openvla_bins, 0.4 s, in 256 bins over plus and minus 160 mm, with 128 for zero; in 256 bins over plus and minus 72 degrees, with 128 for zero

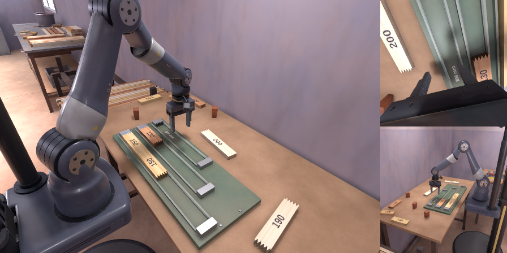R -41 -1 932, -2 84 55, -82 29 -48, 68. Base. Camera 590, 2 -84 -54

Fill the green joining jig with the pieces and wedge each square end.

202 131 129 128 131 130 157 128 128 128
